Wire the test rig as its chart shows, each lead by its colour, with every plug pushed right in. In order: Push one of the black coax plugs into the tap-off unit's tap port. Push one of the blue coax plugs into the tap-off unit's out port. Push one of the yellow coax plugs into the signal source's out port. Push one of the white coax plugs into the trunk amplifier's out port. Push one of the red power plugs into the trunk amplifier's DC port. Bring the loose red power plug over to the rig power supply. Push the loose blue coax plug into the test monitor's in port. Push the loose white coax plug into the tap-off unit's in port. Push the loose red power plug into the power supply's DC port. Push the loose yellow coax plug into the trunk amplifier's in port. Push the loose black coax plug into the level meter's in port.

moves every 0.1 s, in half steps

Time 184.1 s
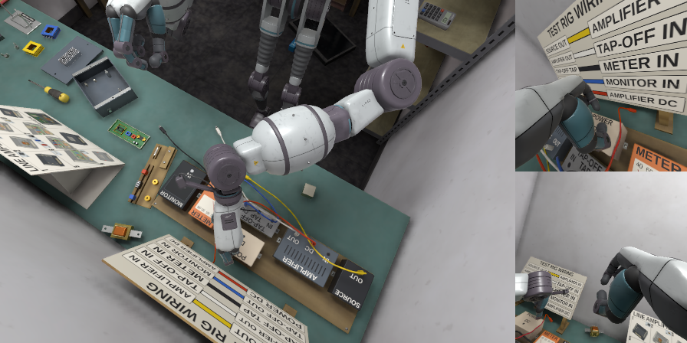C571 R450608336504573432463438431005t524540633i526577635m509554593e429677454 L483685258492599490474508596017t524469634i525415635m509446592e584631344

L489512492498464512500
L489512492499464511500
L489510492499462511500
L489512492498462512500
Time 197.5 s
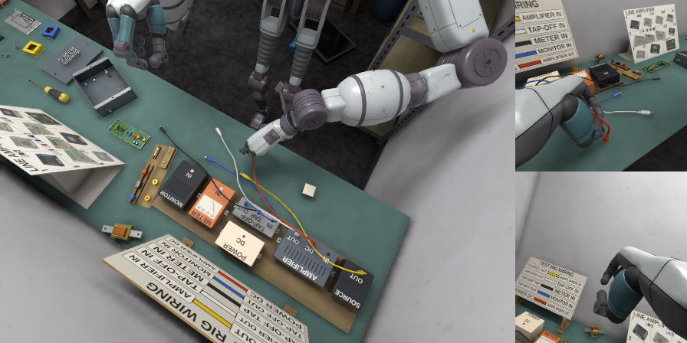C571 R450608336504573432463438431005t524540633i526577635m509554593e429677454 L501699337468591528567500575000t521449633i528437635m508444578e648636366

L513546493
L515542490
L519538485
L520536484
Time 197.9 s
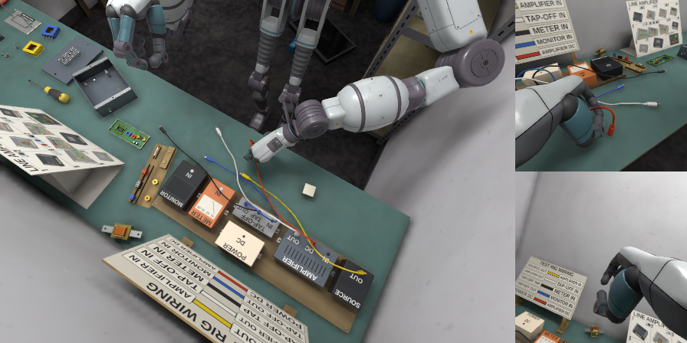C571 R450608336504573432463438431005t524540633i526577635m509554593e429677454 L504707335468590528567500575000t521449633i528437635m508444578e649638368

L521532482
L520530484e504492500
L518526487e505492498
L513520489e503496499
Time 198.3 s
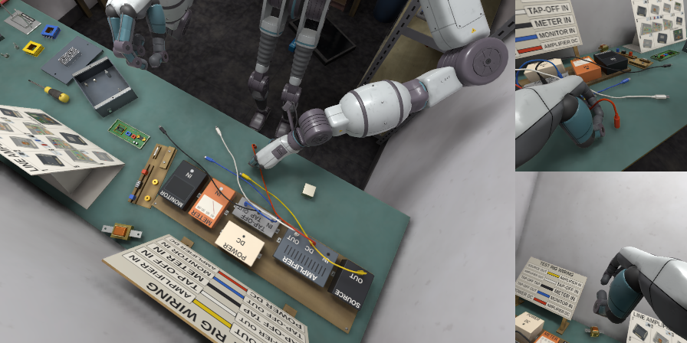C571 R450608336504573432463438431005t524540633i526577635m509554593e429677454 L508713332468591528567500575000t521449633i528437635m508444578e650637368

L510514494e502502501
L505504496e502500501
hold
hold
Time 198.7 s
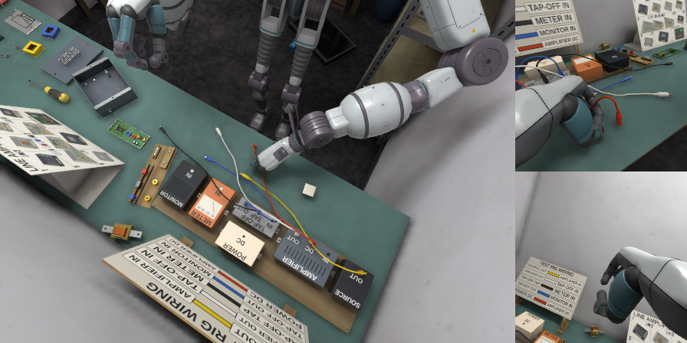C571 R450608336504573432463438431005t524540633i526577635m509554593e429677454 L509714331468591528567500575000t521449633i528437635m508444578e651637368

hold
hold
hold
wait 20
L505500503
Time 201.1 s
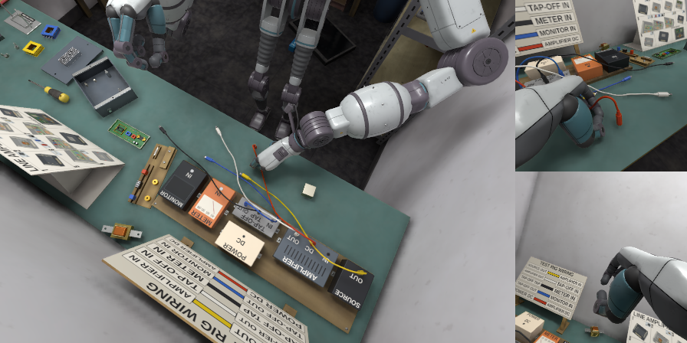C571 R450608336504573432463438431005t524540633i526577635m509554593e429677454 L509714331468591528567500575000t521449633i528437635m508444578e651637368

L512502507
L522502514500496500500
L528502519500494500500
L533500522500494500500
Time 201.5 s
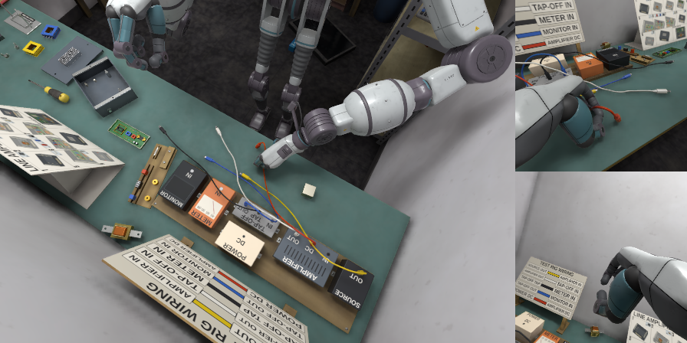C571 R450608336504573432463438431005t524540633i526577635m509554593e429677454 L512715334468591527565500576000t521449633i528437635m508444578e654636371

L535502523500494500500
L535502523500494500500
L532504521500494500500
L526502516500494500500
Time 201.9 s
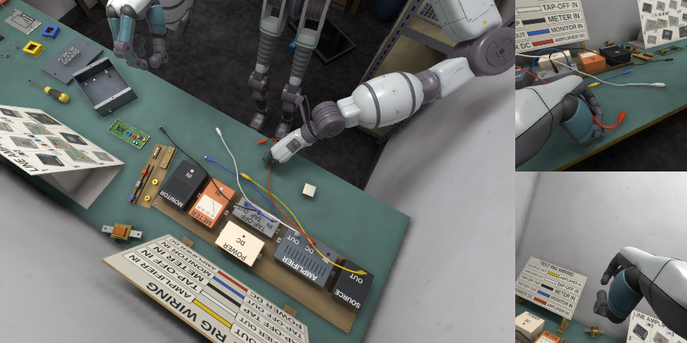C571 R450608336504573432464438431005t524540633i526577635m509554593e429677454 L519715338467591526561500579000t521449633i528437635m508444578e661635376

L516502513
L509500505
hold
hold
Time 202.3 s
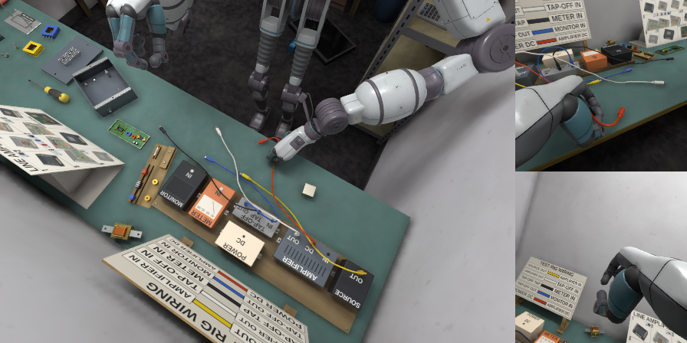C571 R450608336504573432463438431005t524540633i526577635m509554593e429677454 L522715340466591525560500580000t521449633i528437635m508444578e663634378

hold
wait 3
Lt504492495i502507495m500501502
Lt503505499i499493499m500502505
Lt502516500i498484500m500500509
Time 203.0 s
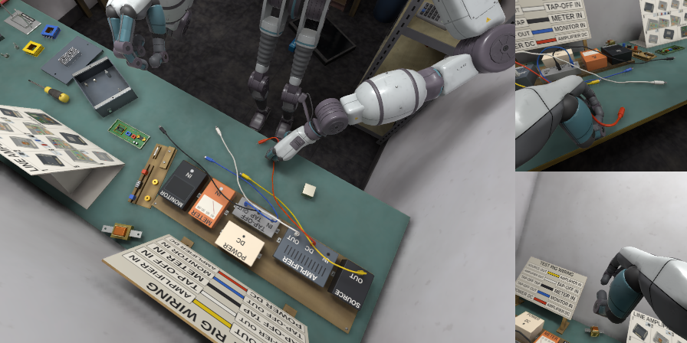C571 R450608336504573432463438431005t524540633i526577635m509554593e429677454 L522715340466591525560500580000t522450633i529436634m508445581e663635378

Lt501517499i498479501m500501512
Lt500516501i497483501
hold
Lt501505501
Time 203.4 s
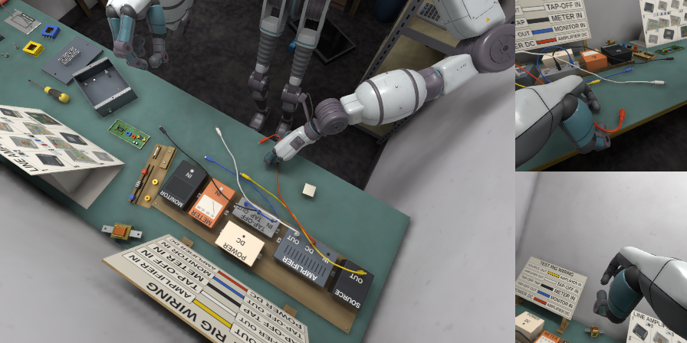C571 R450608336504573432463438431005t524540633i526577635m509554593e429677454 L522715340466591525560500580018t524469633i525414635m508446592e663635378

hold
L498500499t500501500
hold
hold
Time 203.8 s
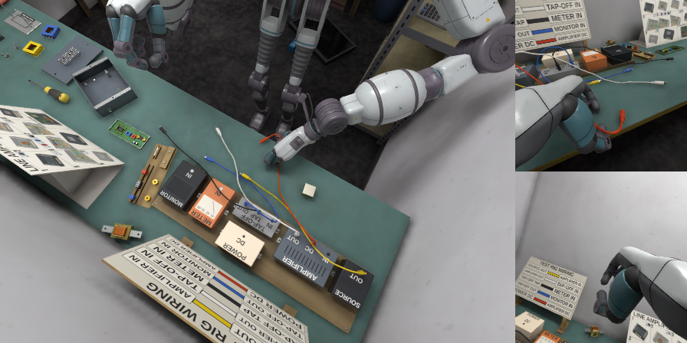C571 R450608336504573432463438431005t524540633i526577635m509554593e429677454 L521715340466591525560500580020t524470633i525414635m508446592e663635378

L499500497
L498500495
L497500494
L495500493
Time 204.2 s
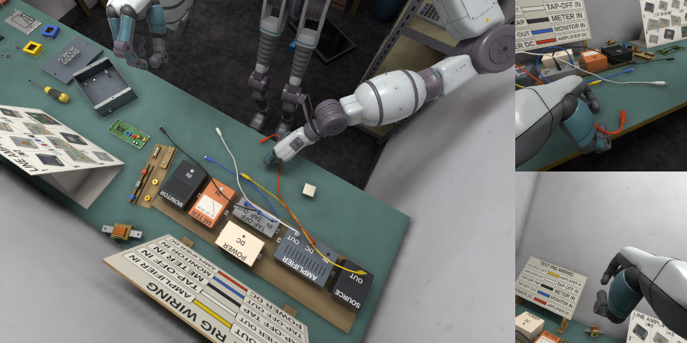C571 R450608336504573432463438431005t524540633i526577635m509554593e429677454 L521715339466591525560500580020t524470633i525414635m508446592e662635377

L494498490
L492498489
L492498489
L492494489
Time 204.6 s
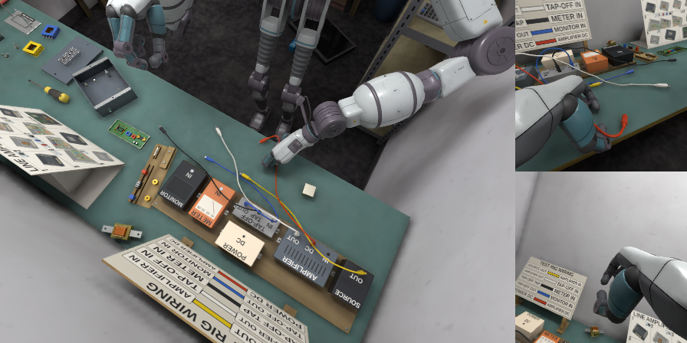C571 R450608336504573432463438431005t524540633i526577635m509554593e429677454 L520715337466591525560500580020t524471633i525414635m508446592e661635376

L493486492500498500500
L494472494502498501500
L492460498503496504500
L492452498
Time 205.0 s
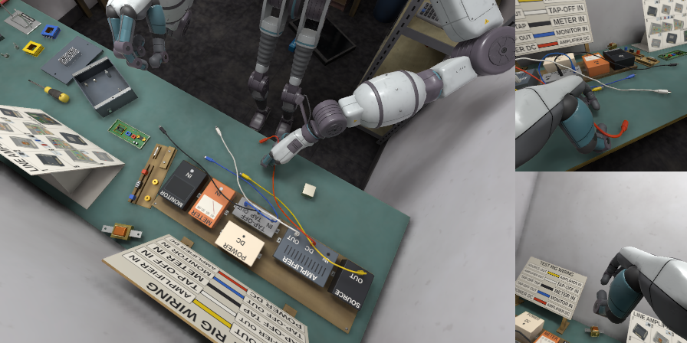C571 R450608336504573432463438431005t524540633i526577635m509554593e429677454 L518710335465590526559500581020t524471633i525414635m508446592e661634375

L492452502501496503500
L495460502502498501500
L496470500502498501500
L498486499e501488494
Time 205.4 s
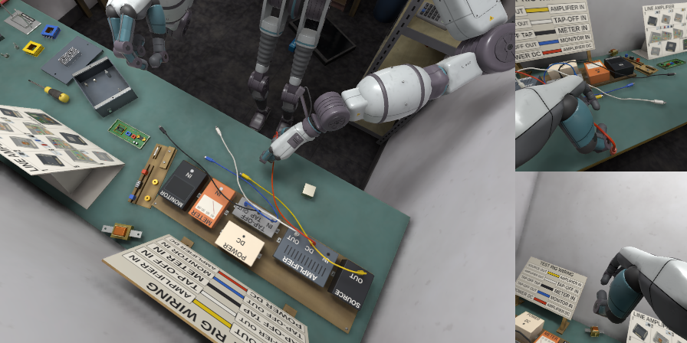C571 R450608336504573432463438431005t524540633i526577635m509554593e429677454 L517702335463589526557500582020t524471633i525414635m508446592e662632375

hold
hold
hold
hold
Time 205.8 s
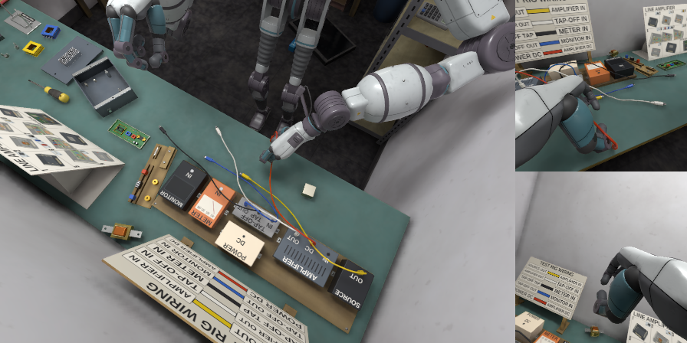C571 R450608336504573432463438431005t524540633i526577635m509554593e429677454 L517701335463589526557500582020t524471633i525414635m508446592e662631374

hold
hold
hold
hold
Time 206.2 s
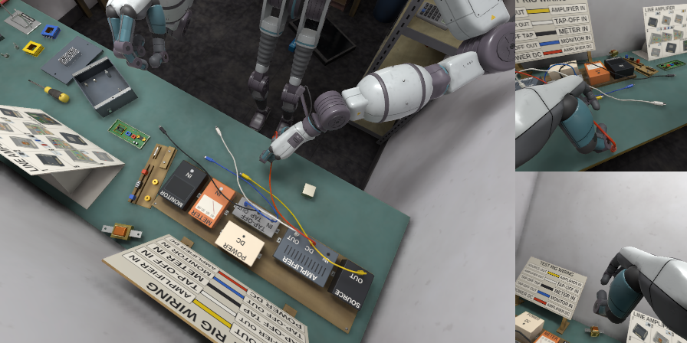C571 R450608336504573432463438431005t524540633i526577635m509554593e429677454 L517701335463589526557500582020t524471633i525414635m508446592e662631374

hold
hold
hold
hold
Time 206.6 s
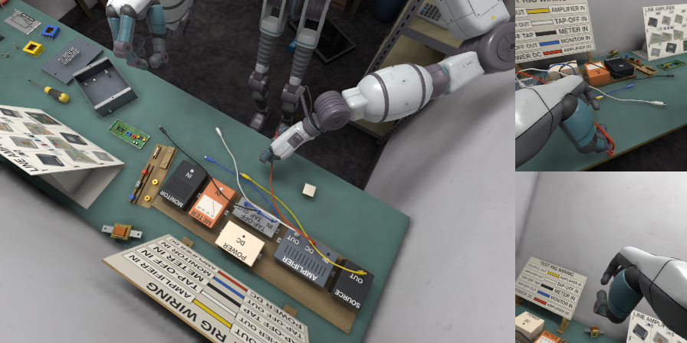C571 R450608336504573432463438431005t524540633i526577635m509554593e429677454 L517701335463589526557500582020t524471633i525414635m508446592e662631374

hold
hold
hold
hold
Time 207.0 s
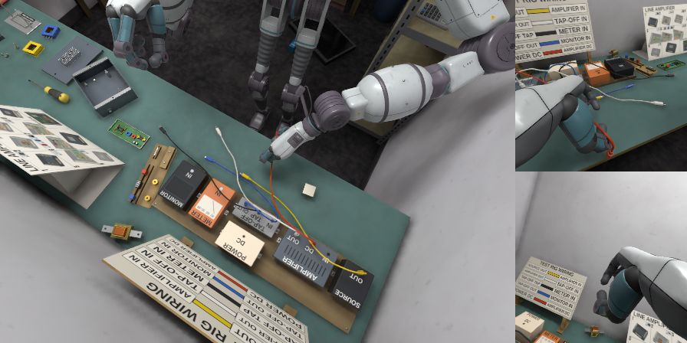C571 R450608336504573432463438431005t524540633i526577635m509554593e429677454 L517701335463589526557500582020t524471633i525414635m508446592e662631374

hold
hold
hold
hold
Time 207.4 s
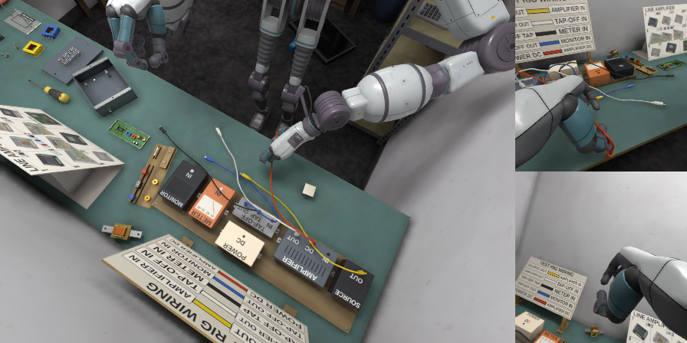C571 R450608336504573432463438431005t524540633i526577635m509554593e429677454 L517701335463589526557500582020t524471633i525414635m508446592e662631374

hold
hold
hold
hold
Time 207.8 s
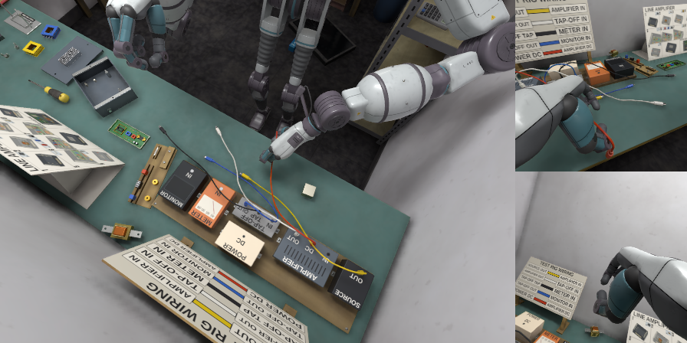C571 R450608336504573432463438431005t524540633i526577635m509554593e429677454 L517701335463589526557500582020t524471633i525414635m508446592e662631374

L498498499500502500500t500498500i500503500
L496496500500504500500t500495500i500505500
L492494498500508500500
L489494499502510501500i500505500
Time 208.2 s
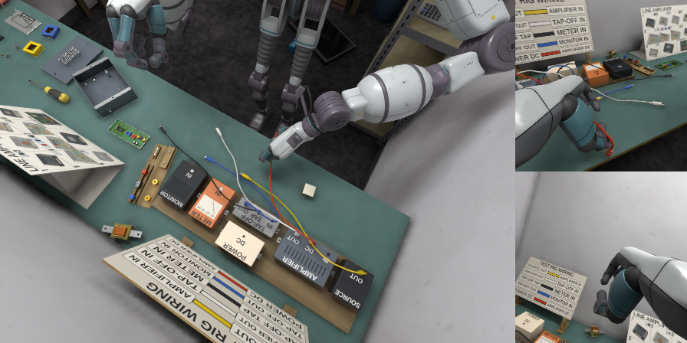C571 R450608336504573432463438431005t524540633i526577635m509554593e429677454 L516700335464589527560500580014t524467633i526418635m508446592e661631373

L488492498502512501500t500498500i501505500
L485490499500514500500i501505500
L478488504498518499500t500498500i501505500
L468486510498522499500t500497500i500505500
